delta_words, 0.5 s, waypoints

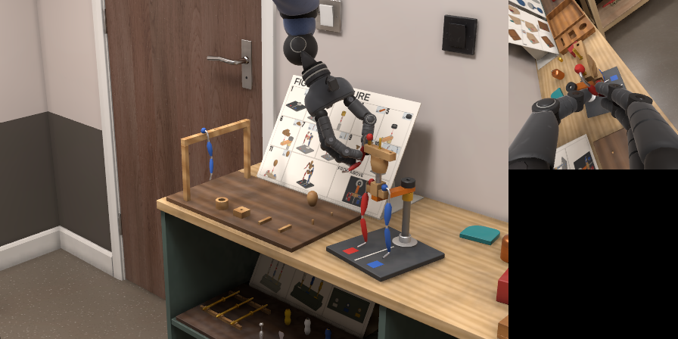R 222 592 1682, 47 76 -46, -88 39 -26, 10, tips 0 -14 176, 15 12 178, -15 24 179. Base. Camera 825, 0 35 94, 100 1 0

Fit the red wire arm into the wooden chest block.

R left 1 down 6 near 1 close 10t500504499i500493497m500500501 B500500500
